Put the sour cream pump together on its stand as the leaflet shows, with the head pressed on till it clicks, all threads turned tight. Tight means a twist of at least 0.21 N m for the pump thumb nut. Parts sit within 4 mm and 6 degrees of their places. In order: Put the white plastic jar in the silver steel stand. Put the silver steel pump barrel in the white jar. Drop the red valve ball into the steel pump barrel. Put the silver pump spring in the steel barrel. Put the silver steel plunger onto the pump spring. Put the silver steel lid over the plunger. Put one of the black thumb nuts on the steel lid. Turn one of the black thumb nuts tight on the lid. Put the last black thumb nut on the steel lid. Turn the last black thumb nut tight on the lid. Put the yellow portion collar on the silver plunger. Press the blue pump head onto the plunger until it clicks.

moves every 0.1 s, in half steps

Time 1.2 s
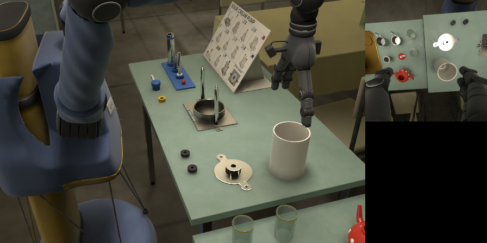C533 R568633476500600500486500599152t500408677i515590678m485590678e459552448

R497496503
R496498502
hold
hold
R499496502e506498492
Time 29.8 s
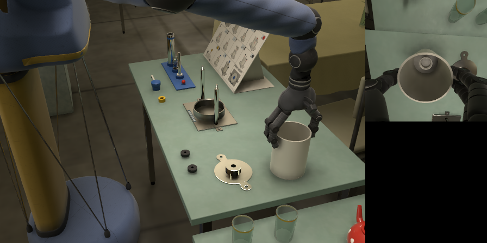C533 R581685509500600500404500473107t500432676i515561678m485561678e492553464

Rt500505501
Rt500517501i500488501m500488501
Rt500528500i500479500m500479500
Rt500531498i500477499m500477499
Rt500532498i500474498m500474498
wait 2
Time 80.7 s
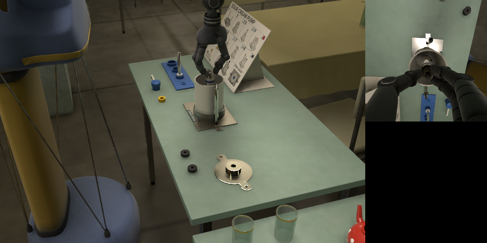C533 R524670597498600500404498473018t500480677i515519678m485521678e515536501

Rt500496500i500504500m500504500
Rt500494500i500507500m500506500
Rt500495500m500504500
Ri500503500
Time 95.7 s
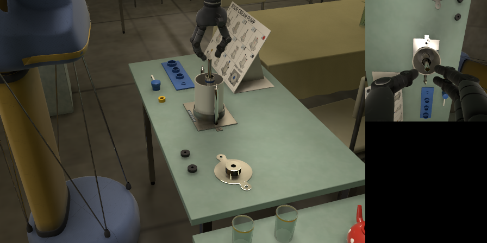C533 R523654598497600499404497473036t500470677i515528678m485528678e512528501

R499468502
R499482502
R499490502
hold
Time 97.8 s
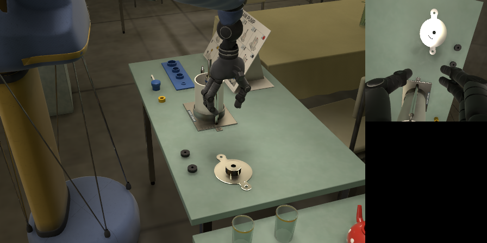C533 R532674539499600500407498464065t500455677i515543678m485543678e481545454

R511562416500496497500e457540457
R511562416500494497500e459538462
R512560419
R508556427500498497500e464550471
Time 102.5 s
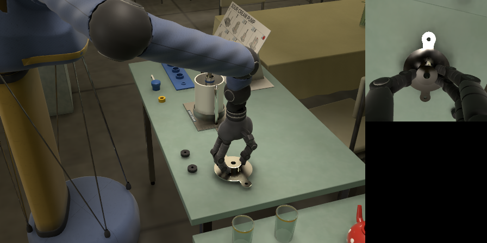C533 R537708508500600500408500460040t500468676i515531678m485530678e468569443

R492426542
R489418558500502500500e512470510
R487418567499504502500
R488416572499504502500
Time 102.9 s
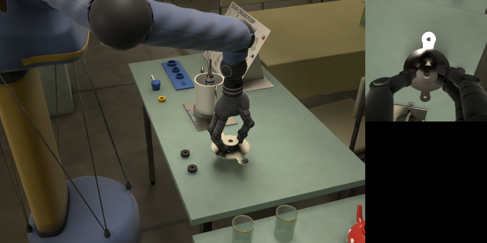C533 R535692519501600500408501462040t500468676i515531678m485530678e470563444

R486416574499504502500
R489414574500504500500
R486416574499504502500e534464528
R486416574500504503500e536460532
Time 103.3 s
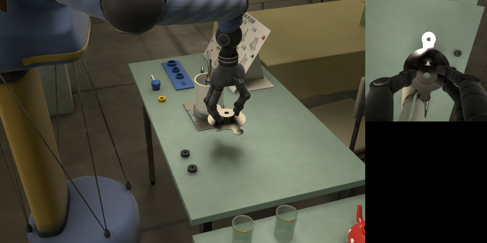C533 R533675534501600500407501465040t500468676i515531678m485530678e476556449

R487418577500504503500e536464532
R485420578500506500500e538464539
R485424578499506502500e540462540
R484428583500504503500e541462544
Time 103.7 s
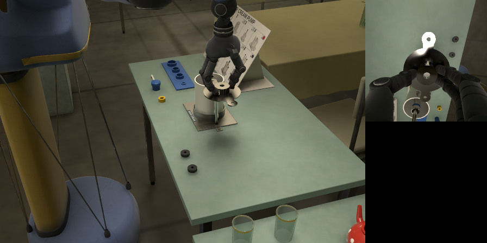C533 R530659551501600499405501468040t500468676i515531678m485530678e485548457

R485434585500504503500e544450554
R484446593500504500500e545420568
R483458600500504500500e546398586
R482472604e546408592
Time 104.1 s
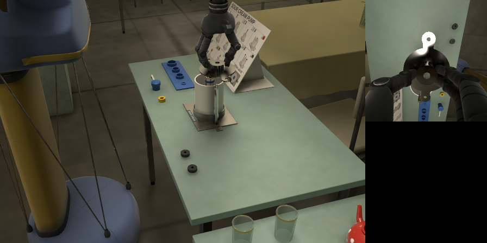C533 R527648570501600499404501471040t500468676i515531678m485530678e495531473

R482486604502502501500e547446588
R483496594502502501500e546480576
R484500583e541498564
R488506562e531504548
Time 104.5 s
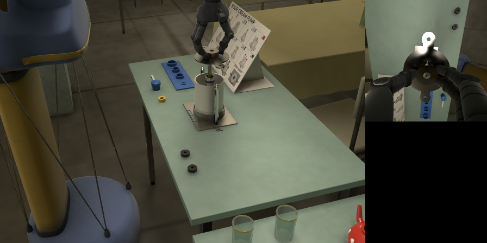C533 R524647590500600499404500473040t500468676i515531678m485530678e506523492

R490512544
R491510526
R496504515
R497500507
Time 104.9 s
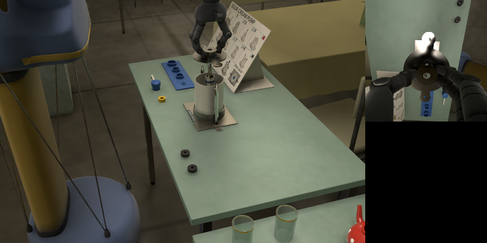C533 R523649596500600500404500473040t500468676i515531678m485530678e509523498

hold
hold
hold
R499498502
R500502500
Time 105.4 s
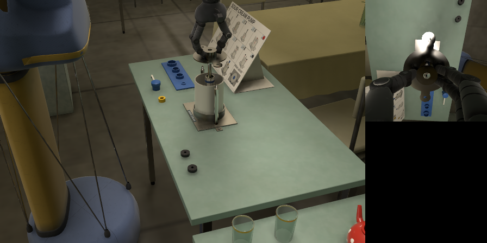C533 R523650597500600500404500472040t500468676i515531678m485530678e510524498

R498504499
R497506500
R497506500500502500500
R497508500
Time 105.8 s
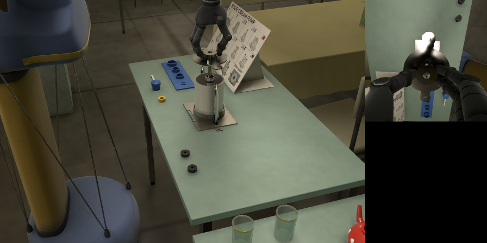C533 R523652596500600500404500473040t500468676i515531678m485530678e510525498

R497508503
R497506503
R497506503
R499506502
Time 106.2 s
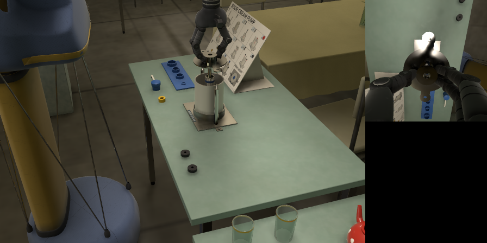C533 R523655596500600500404500473040t500468676i515531678m485530678e511527498

R499508502
R496508502
R496506502
R497506503
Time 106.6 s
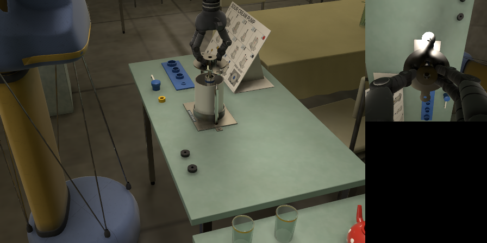C533 R523657596500600500404500473040t500468676i515531678m485530678e511529498

R497506503
R497508503
R499506502
R499506502
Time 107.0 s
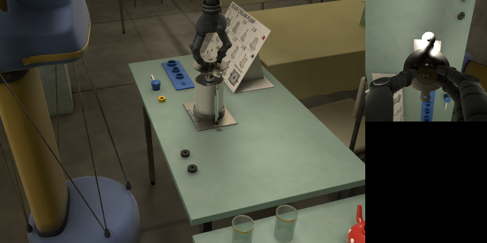C533 R523659596500600500404500473040t500468676i515531678m485530678e512530498

R496506502
R496508502
R497508503
R499508502e502504501
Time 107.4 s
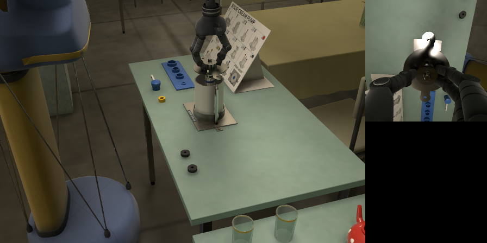C533 R523662597500600500404500473040t500468676i515531678m485530678e513532499

R497506500
R496506502
R496508502
R499508502
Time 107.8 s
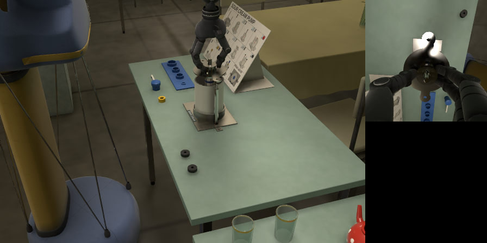C533 R523664597500600500404500473040t500468676i515531678m485530678e513533499

R499506502
R497506503
R497506503
R496506502
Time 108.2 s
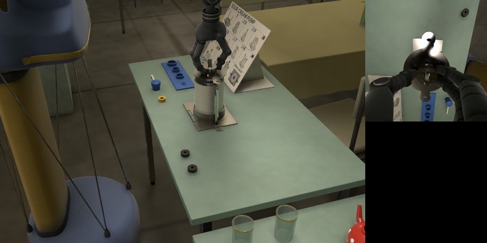C533 R523667597500600500404500473040t500468676i515531678m485530678e514534500

R496508502
R496508502
R497506503
R497506503
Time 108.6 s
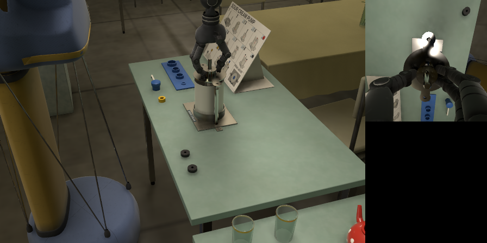C533 R523669597500600500404500473040t500468676i515531678m485530678e515536500

R499506502
R499508502
R499508502
R499508502
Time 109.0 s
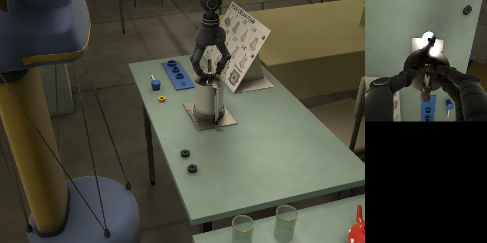C533 R523671597500600500404500473040t500468676i515531678m485530678e515538500

R499508502
R499508502
R499508502
R499506502
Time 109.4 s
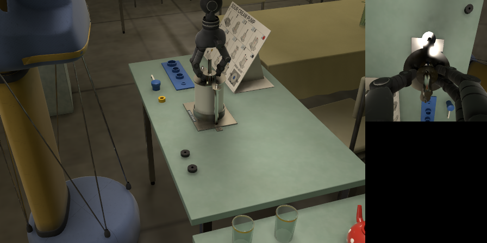C533 R523673597500600500404500473040t500468676i515531678m485531678e516539501

R499496502
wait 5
Rt500512497i500490498m500489498
Rt500501500i500499500m500499500
Rt500499500i500501500m500501500
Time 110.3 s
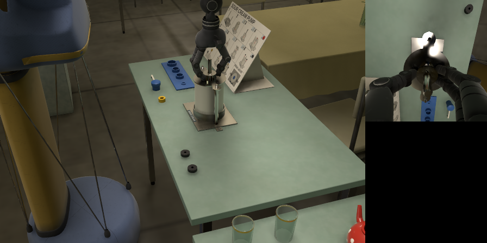C533 R523673597500600500404500473041t500468677i515532678m485532679e515539501

Rt500497500i500502500m500502500
Rt500497500i500503500m500503500
Rt500496500i500504500m500504500
Rm500504499
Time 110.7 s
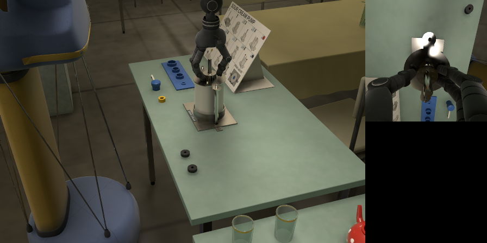C533 R523673597500600500404500473049t500464677i515535678m485535679e515539501

R496498502m500502499
Rt500499500
Rt500499500
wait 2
R499494502
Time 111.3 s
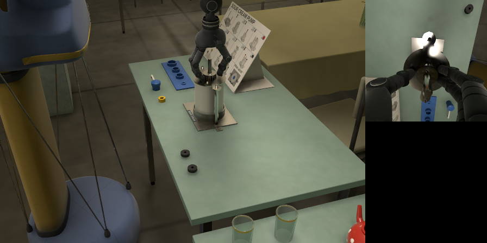C533 R523673597500600500404500473053t500462677i515537678m485537678e515539501

hold
R496482502
R496462502
R496438502
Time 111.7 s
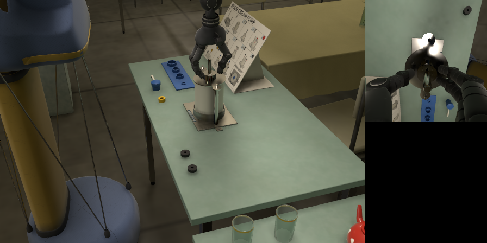C533 R523669597500600500404500473053t500462677i515537678m485537678e515537500

R496422502e480454486
R490414487e470448473
R481412464e456452449
R469436436e445472425
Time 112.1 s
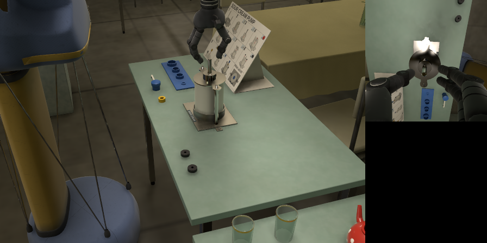C533 R521652593501600500404501473053t500462677i515537678m485537678e508526493

R460476413e441500408
R456516405e443528405
R460544410e450544416
R463566421
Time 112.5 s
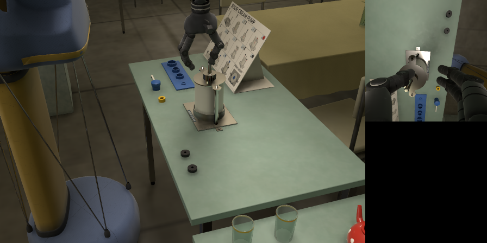C533 R513653574500600501404501473053t500462677i515537678m485537678e496529474

R466576431
R468580435
R468582435498500499500e460560442
R469584434e456558443
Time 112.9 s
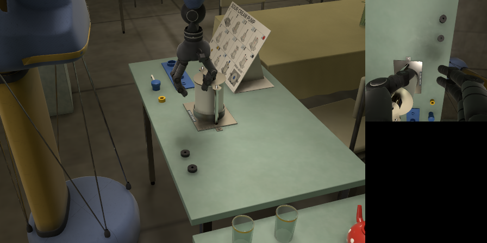C533 R506671559500600500404500473053t500462677i515537678m485537678e488543462

R469582434e450560441
R468582435e446558440
R468580435e445558447
R471578440e440562446
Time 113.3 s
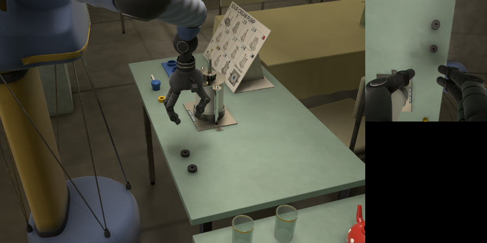C533 R500689544500600500404500473053t500462677i515537678m485537678e478554451

R475570446e436570448
R480558458e446560459
R487548474
R492532488e475534483
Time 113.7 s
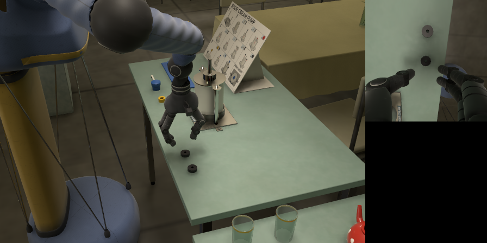C533 R496703534500600500404500473053t500462677i515537678m485537678e470566444

R495518496
R497506497
hold
R497498500
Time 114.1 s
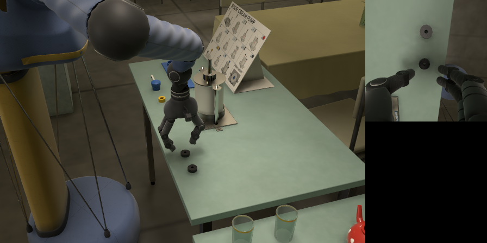C533 R496706533500600500404500473053t500462677i515537678m485537678e468569443

hold
hold
R497498503
hold
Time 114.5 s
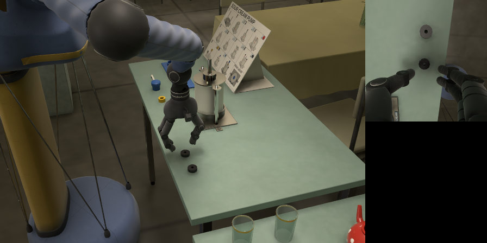C533 R495706533500600500404500473053t500462677i515537678m485537678e468569443

hold
hold
R501498498
R504502495
R505502494
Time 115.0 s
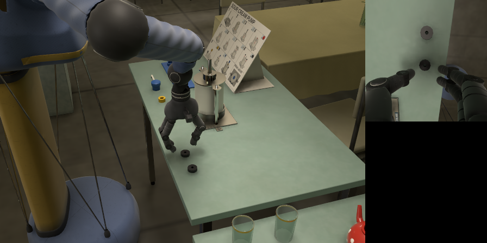C533 R496707533500600500404500473053t500462677i515537678m485537678e467569443

R504502495e483514486
R504502495501500498500e478520490
R502504494e480514489
R504504495e488508493
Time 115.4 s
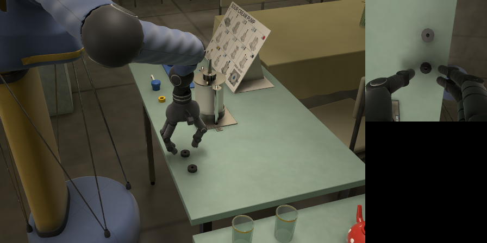C533 R497708531500600500404500473053t500462677i515537678m485537678e465572441

R505504497e491508495
R503504497
R503506497
R498508499
